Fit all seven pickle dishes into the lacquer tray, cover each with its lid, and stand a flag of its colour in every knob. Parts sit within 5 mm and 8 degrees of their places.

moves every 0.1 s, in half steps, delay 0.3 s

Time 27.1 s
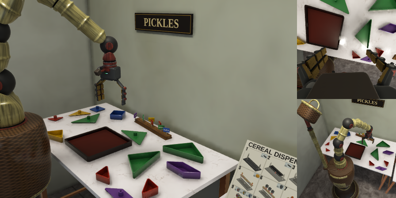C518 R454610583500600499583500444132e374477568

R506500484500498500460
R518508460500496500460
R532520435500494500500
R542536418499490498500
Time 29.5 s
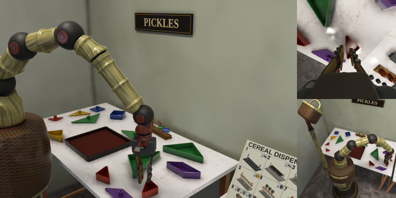C518 R494668511500600501597500477021e423524533

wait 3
R496494499
R496492499
R496494499
hold
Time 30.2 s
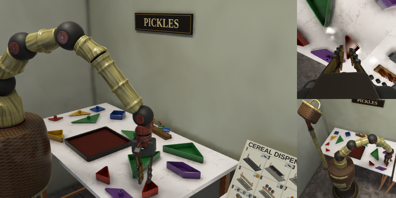C518 R494668511500600500597500477020e424524533

hold
R498506501500498500500
R496516501
R496526501
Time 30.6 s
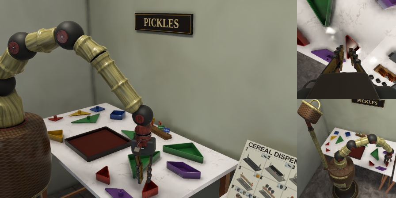C518 R494668511500600500597500477021e423524533

R498528501500500500492
R498524499
R498516499
R498510499
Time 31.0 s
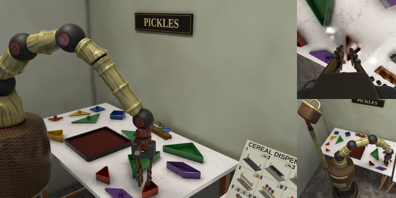C518 R494672511500600500598500478021e425526533

R496510501
hold
hold
hold
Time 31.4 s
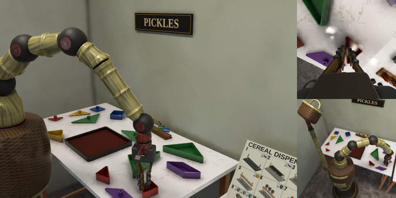C518 R494677511500600500598500478013e426530532

R496496499500500500488
hold
hold
hold
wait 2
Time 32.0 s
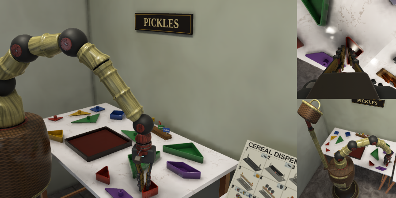C518 R494677511500600500598500478013e426531532

hold
hold
hold
hold
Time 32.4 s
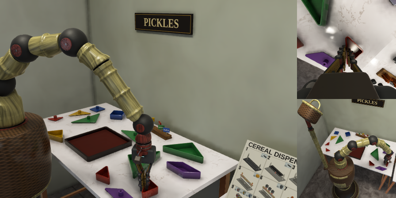C518 R494677511500600500598500478003e426531532

R493488506499498498500
R485478514499496498500
R470454533500490500500
R456434551500486500500
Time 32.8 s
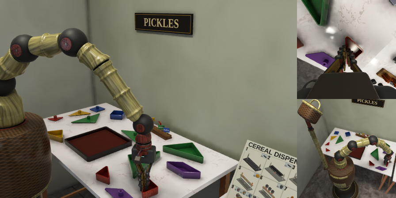C518 R494677511500600500598500478003e426531532

R445426567500484500500
R436434577501482502500
R431452583501478502500
R430468585501478502500
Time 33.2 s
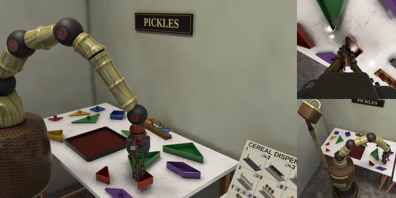C518 R487668520501600500599499486003e422521537

R426484588501478502500
R425492591502476501500
R423496591502476501500
R425496591502478499500
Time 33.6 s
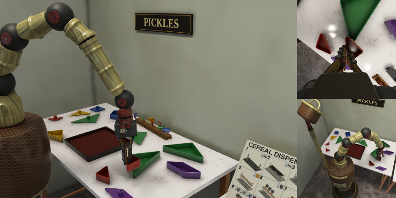C518 R471659540501600499600499503003e410505549

R425496591500478500500
R423496591501476502500
R423496591502476501500
R426498593502478499500
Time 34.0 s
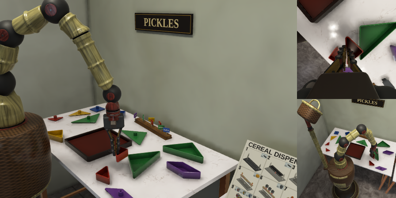C518 R458659557501600499598499517003e405501557

R425498591502478499500
R425496591502476501500
R423496591502476501500
R424496593502478501500
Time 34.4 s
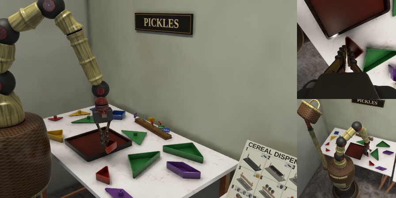C518 R440660579501600499593499536003e396496572

R427498590502478501500
R430498587502476501500
R437498575502478501500
R449496564502482501500
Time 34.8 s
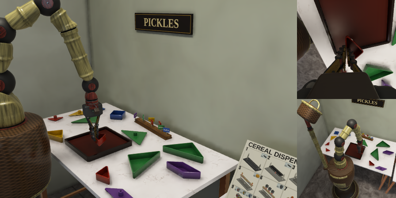C518 R427659596501600499587499549003e390494580

R463502545502486501500
R475510530502490499500
R487516514
R495514505500498500500
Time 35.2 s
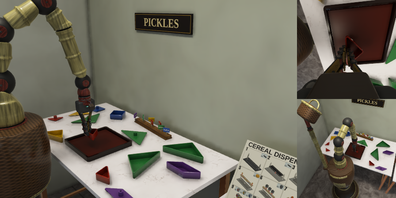C518 R415660611501600499579500562003e383493590

R498508501
hold
R499496498502500499500
hold
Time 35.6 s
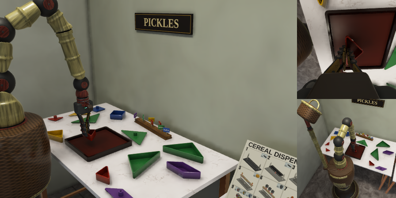C518 R413663614501600499576500565003e383495594

hold
hold
hold
hold
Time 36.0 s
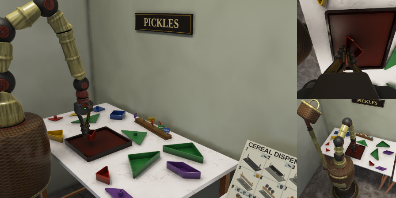C518 R413663613501600500576499565003e384496594

hold
hold
R499498498
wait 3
R499498498
R502502499
R504506499
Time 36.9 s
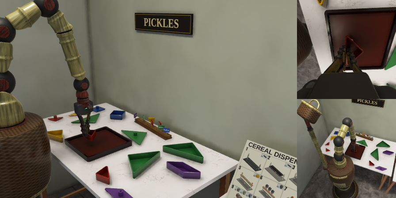C518 R413664614501600500576499565003e384496594

R506508500
R504516499
R499526498
R498530499
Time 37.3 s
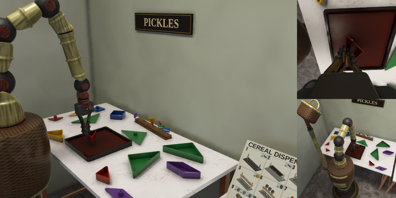C518 R414665614501600500576500565003e385497595

R500526500
R498520499
R497514497
R498508499
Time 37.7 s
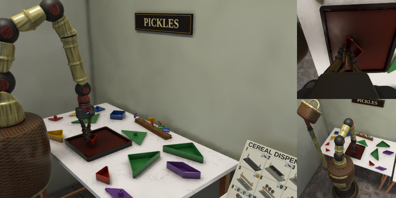C518 R414671614501600500576500565003e389501597

R498506499500502500510
hold
R500502500
hold
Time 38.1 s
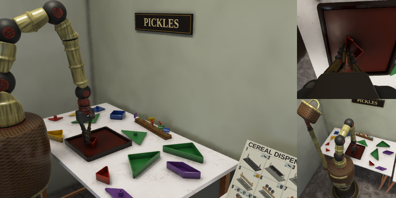C518 R414674614501600500576499565003e391504599

hold
hold
hold
hold
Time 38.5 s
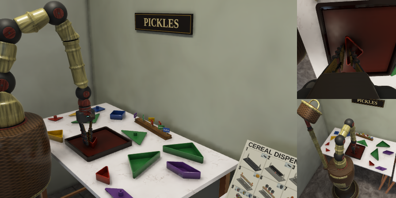C518 R414675614500600500577500564016e392505599

hold
R498490499
R498478499500500500504
R499460498
R501448498
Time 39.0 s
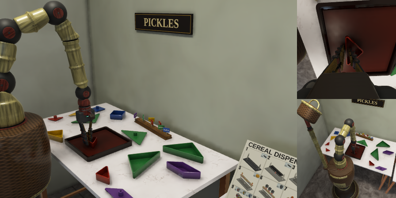C518 R414675614501600500577500564016e392505599

R515452494500498500500
R533466491
R562482485
R586492481500498500500
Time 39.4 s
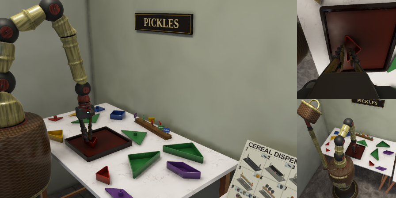C518 R414668614501600500577499564017e388499596

R603498476500496500500
R607498473500494500500
R609498473500492500500
R607496473499492498500
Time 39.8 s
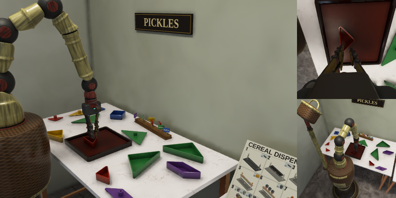C518 R426663611501600500576499565020e391498591

R607496475499492498500
R607496475499490498500
R607498475499490498500
R607498475499490498500
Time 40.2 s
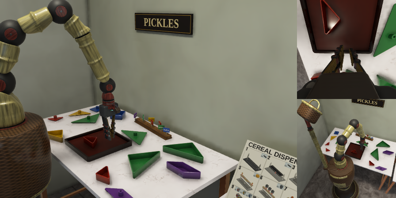C518 R450664605499600501573500569020e402503587

R607496475499490498500
R607496475499490498500
R605496476499490496500
R607496475499490496500
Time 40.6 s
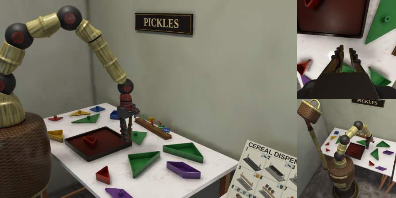C518 R473664600499600501568500574020e413511583

R607496475499492498500
R607498475499492498500
R605498476499492498500
R603496476499494498500
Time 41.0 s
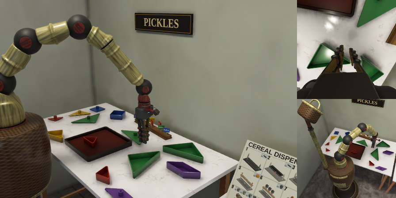C518 R496664595499600500562500579020e423521579

R600496477501496498500
R592496479501496496500
R576496482
R558498486499498498500
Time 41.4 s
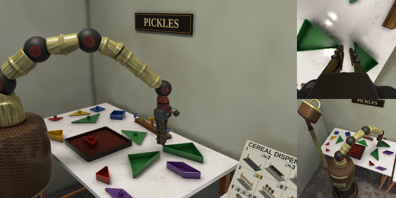C518 R520664589499600500558501582020e434536576

R537506490
R519514495
R506514498
R499508498
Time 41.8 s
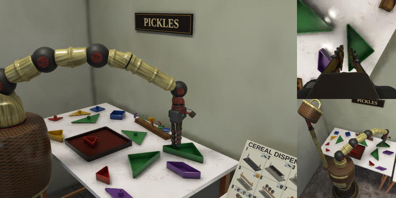C518 R537664585499600500556501583020e441552574

R498502499
R496498499
hold
hold
